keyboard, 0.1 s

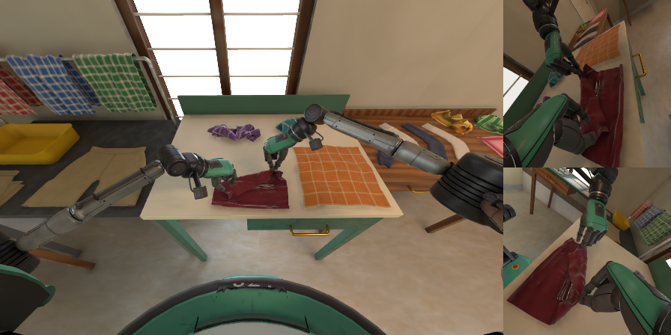R 79 461 385, 0 100 -8, -100 1 4, 0, tips 14 39 126, 17 52 126, 6 45 63, -11 43 56, -22 42 51. L -85 483 317, 3 100 4, -83 4 -56, 7, tips 15 -31 124, 15 -63 125, 7 -44 75, -10 -40 66, -21 -39 59. Base. Head 0 48. Camera 1392, 0 77 64, 100 0 0

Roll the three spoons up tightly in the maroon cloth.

L> d4 s4 k1 q4 l1 x3 ring 0 -1 1
